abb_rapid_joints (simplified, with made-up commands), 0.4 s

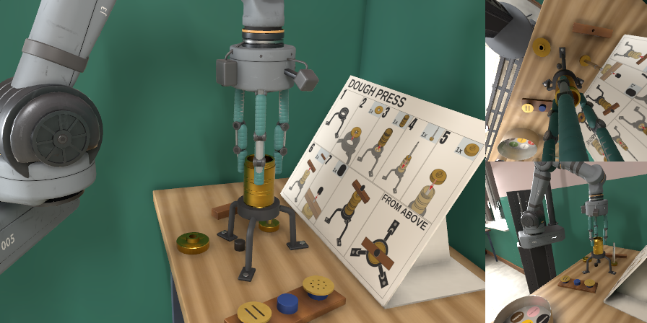R joints 4 -56 18 105 -18 67 -154, 428 252 158, 0 0 -100, -11 99 0, 51. Torso joints 710. Base. Camera 525 -483 438, -16 93 -34, 98 17 1
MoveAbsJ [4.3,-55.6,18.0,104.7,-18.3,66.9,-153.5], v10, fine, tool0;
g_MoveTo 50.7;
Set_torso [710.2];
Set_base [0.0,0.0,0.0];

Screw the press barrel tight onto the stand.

MoveAbsJ [2.2,-53.1,17.3,105.9,-18.3,66.5,-122.0], v30, fine, tool0;
g_MoveTo 43.1;
